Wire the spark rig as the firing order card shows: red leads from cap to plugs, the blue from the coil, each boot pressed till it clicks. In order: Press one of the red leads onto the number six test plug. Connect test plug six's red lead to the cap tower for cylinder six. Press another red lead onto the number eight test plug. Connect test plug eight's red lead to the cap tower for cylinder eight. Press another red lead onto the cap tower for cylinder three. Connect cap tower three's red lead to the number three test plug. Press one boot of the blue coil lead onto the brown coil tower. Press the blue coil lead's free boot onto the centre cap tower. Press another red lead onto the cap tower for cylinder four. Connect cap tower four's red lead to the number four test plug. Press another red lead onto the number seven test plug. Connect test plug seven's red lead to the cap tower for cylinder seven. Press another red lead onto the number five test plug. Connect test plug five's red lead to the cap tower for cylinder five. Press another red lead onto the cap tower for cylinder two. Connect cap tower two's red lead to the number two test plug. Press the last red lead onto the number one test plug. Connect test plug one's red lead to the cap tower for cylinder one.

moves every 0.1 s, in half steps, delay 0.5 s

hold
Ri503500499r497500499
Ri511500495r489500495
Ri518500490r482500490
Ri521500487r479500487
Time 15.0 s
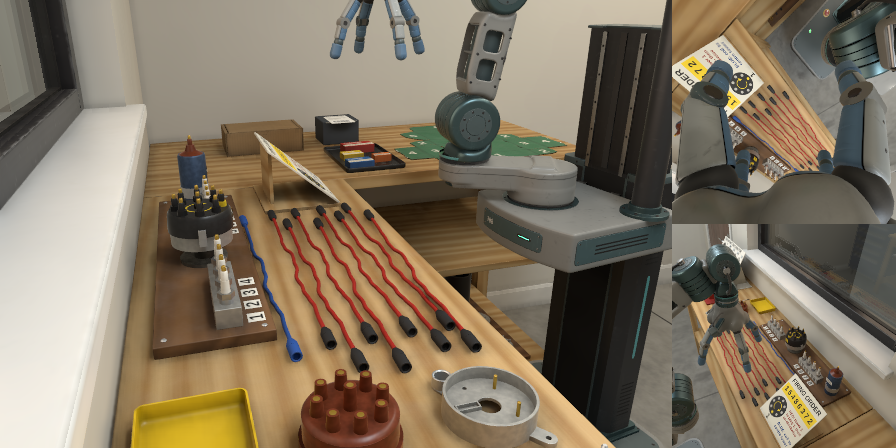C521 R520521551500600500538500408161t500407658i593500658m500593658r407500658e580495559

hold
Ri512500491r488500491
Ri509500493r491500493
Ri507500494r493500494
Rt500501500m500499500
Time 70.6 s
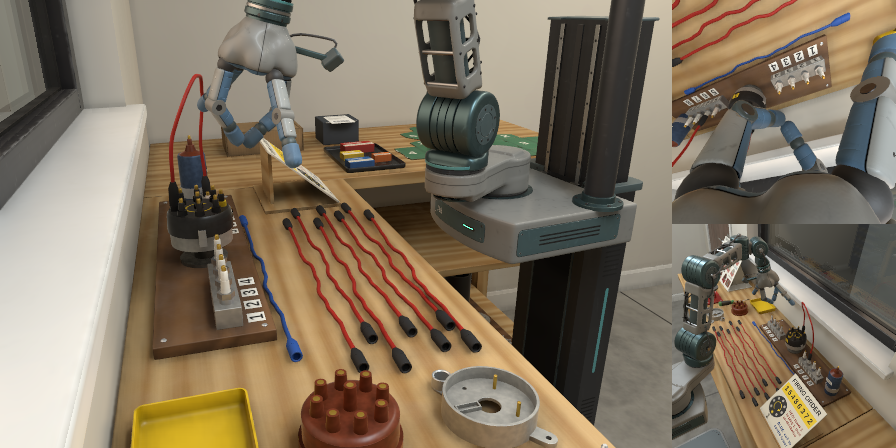C521 R469542447472596498425477438000t500491652i622500640m500505650r379500641e538487489

R496552571514512491500
R495552569512512492500
R497554568508510494500e498498510
R496554571505510493500
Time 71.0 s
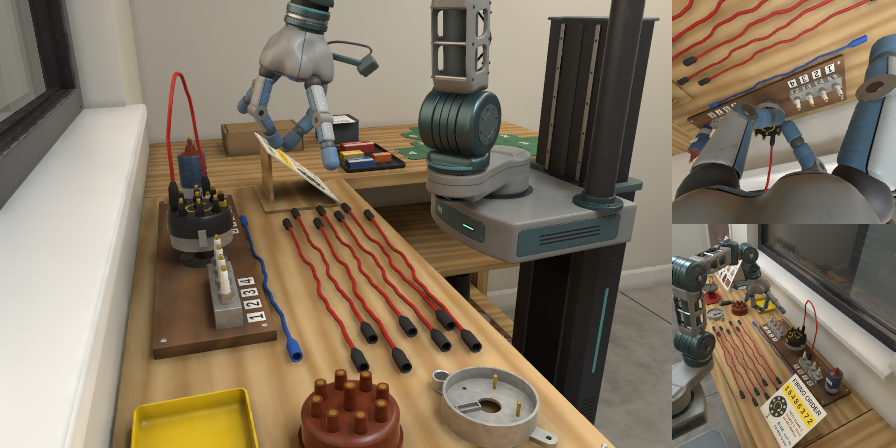C521 R478547459475597504421482441005t500486656i623500639m500510655r377500639e549484499

R497552568503510492500
R497550568500512491500
R498550570497514493500
R498550570494516492500
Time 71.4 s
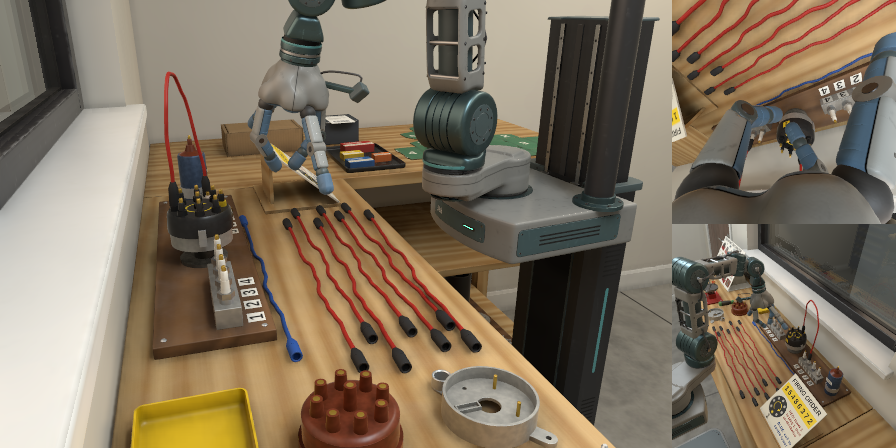C521 R478559474482597515415492447013t500484657i624500638m500516657r376500638e547484502

R496550566489516492500
R494548563488518493500
R496540557487518495500
R498532547487518495500
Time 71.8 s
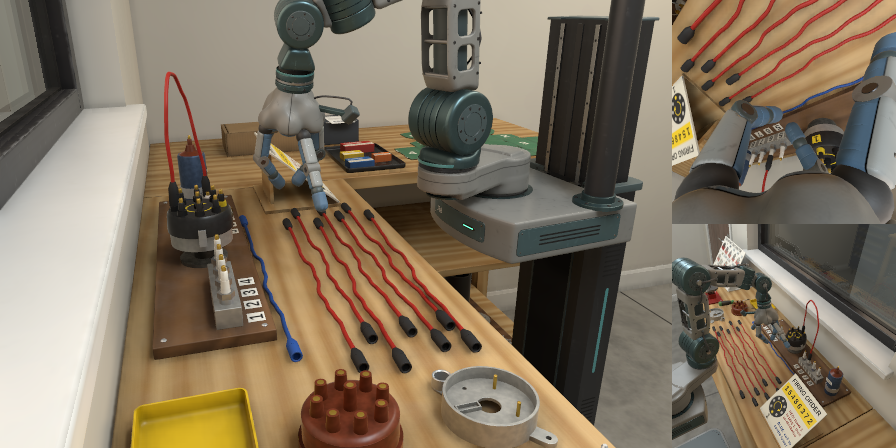C521 R477570489489598517411498454013t500484657i624500638m500516658r376500638e546483505

R498522532489514496500
R499510516
hold
R502500499
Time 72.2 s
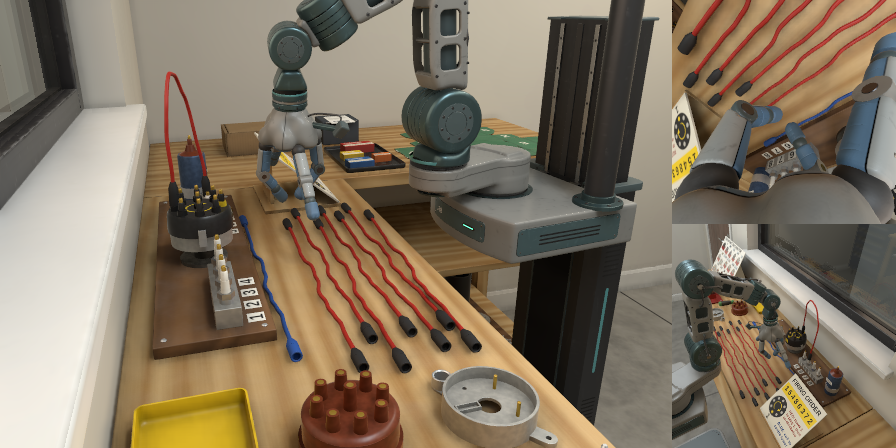C521 R477580501495599512407500464013t500484657i624500638m500516658r376500638e542483511

hold
R499508498
R497522499
R497540499
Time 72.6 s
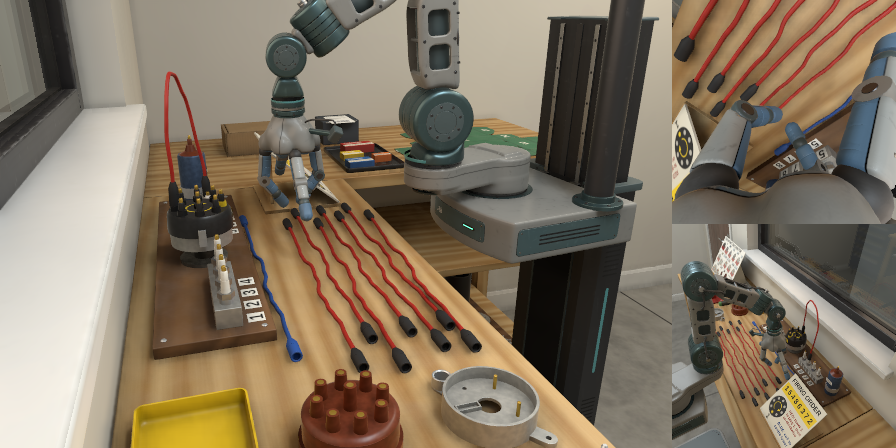C521 R477585508499600505404500473013t500484657i624500638m500516658r376500638e539483514

R497550499500498500500
R497550499
R497544499
R499536498
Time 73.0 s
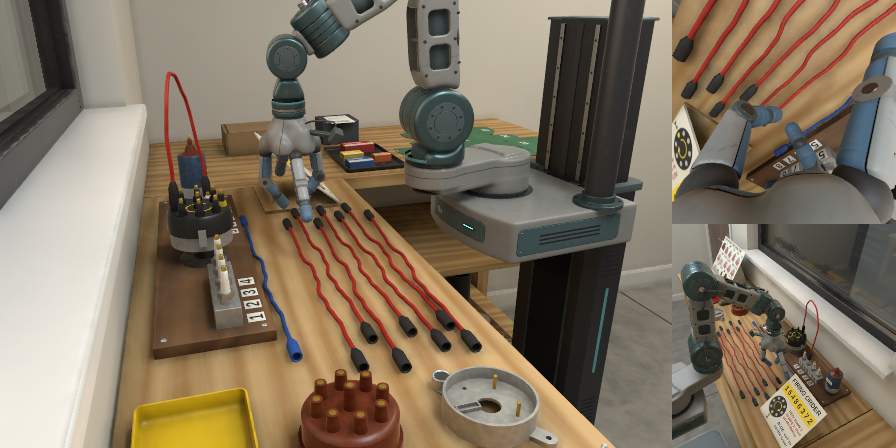C521 R477586508499600505404500473013t500484657i624500638m500516658r376500638e539483514

R500526500
R500514500
R501506502
hold
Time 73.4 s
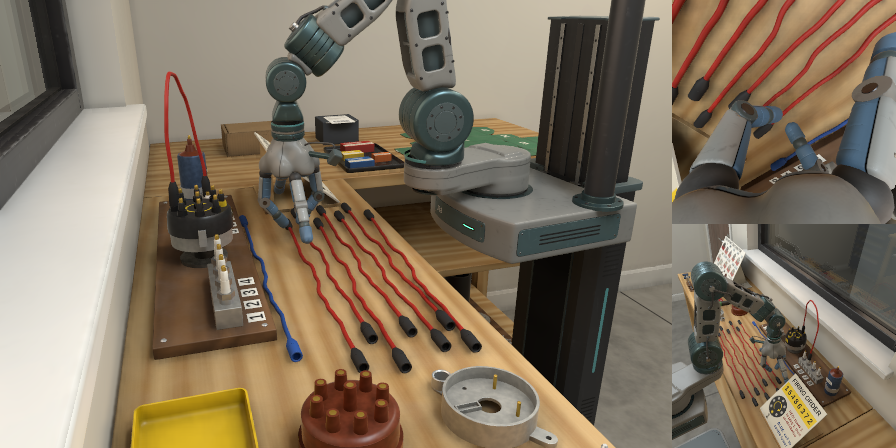C521 R476596508499600505404500472013t500484657i624500638m500516658r376500638e532484513

hold
Rt500505500m500495500
hold
Rt500505500m500495500
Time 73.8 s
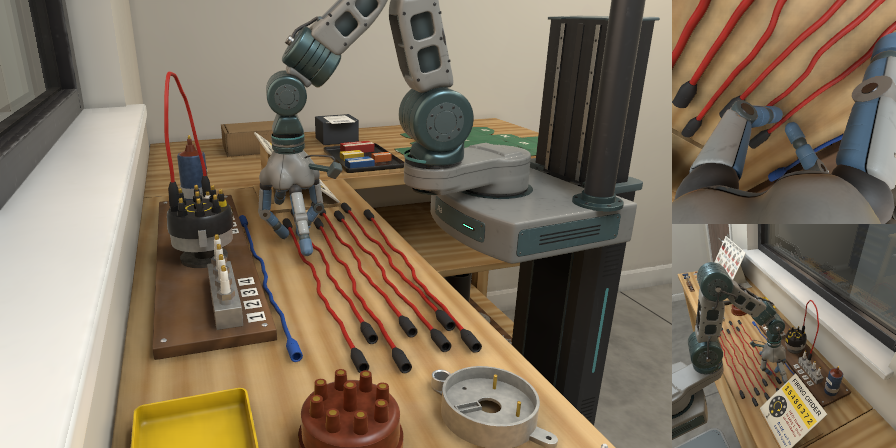C521 R476601508498600505404500472013t500484657i624500638m500515657r376500638e527485512

Rt500505500m500495500
Rt500505500m500495500
R500504500t500506500m500494500
Rt500507499m500493499
Rt500505497m500494497
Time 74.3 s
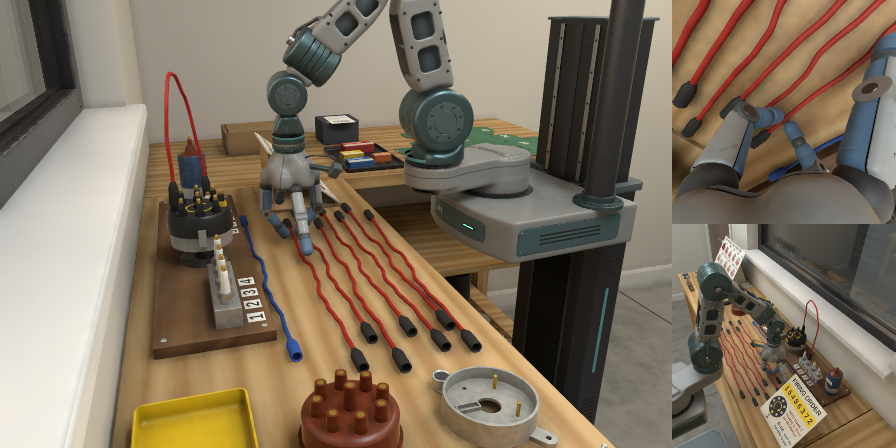C521 R476601508498600505404500472006t500487657i624500638m500512657r376500638e528485512

Rt500509495i498500502m500488494r503500503
Rt500512493i494500505m500483491r506500505
R502502490i493500506m500484492r507500506
R504496471i493500506r507500505
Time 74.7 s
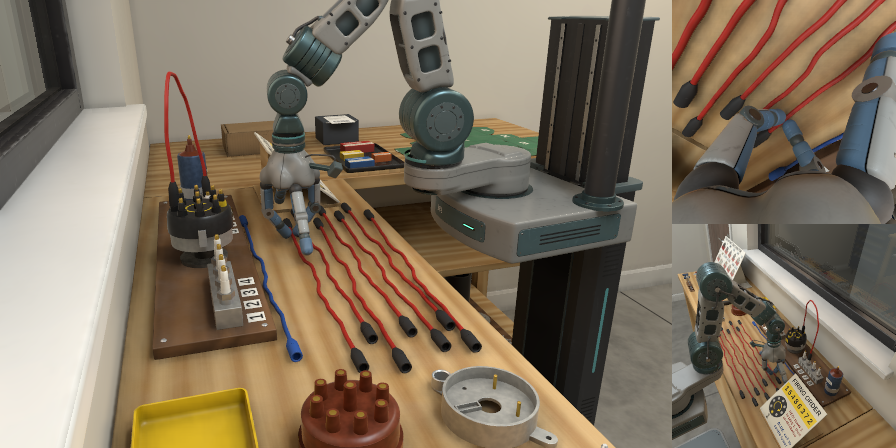C521 R476600508498600505404500472002t500490659i624500638m500511659r376500638e528485512

R506494453500498500500i493500505r507500505
R506496444500496500500i493500505r507500505
R505502446i493500505r507500505
R504508454500498500500i493500505r507500505
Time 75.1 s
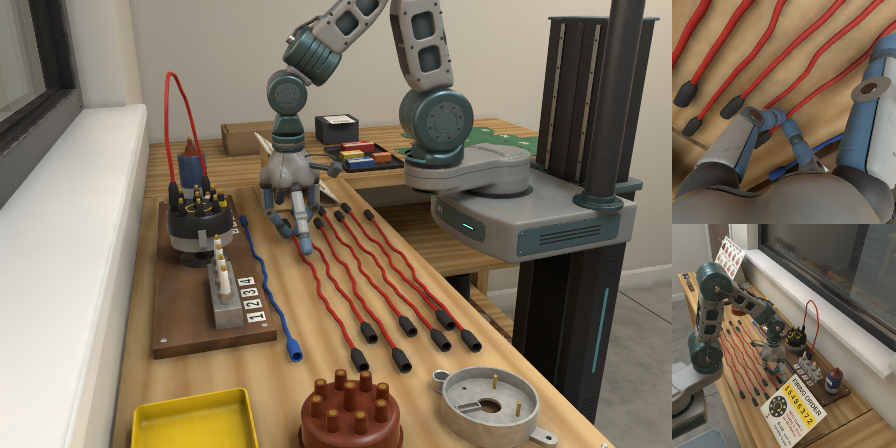C521 R476600508498600505404500472001t500490659i622500640m500510659r379500640e528485512

R503508470t500510495i496500502m500487493r503500502
Rt500501497i505500496m500498496r494500496
Rt500490498i514500489m500510498r486500490
Rt500487499i514500490m500514499r486500490
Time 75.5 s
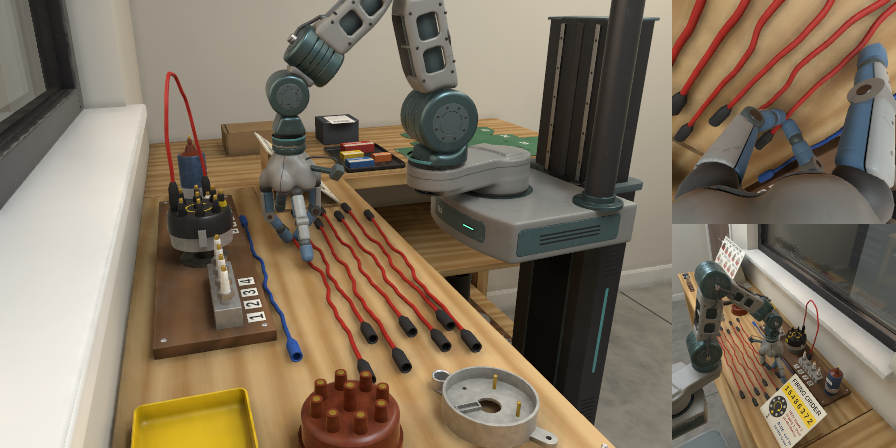C521 R477600500498600505404500471000t500490659i613500647m500510659r387500647e529485509

R500502500t500487500i510500492m500514500r490500491
Rt500490500i506500495m500512500
Rt500493500m500509500
Ri501500499
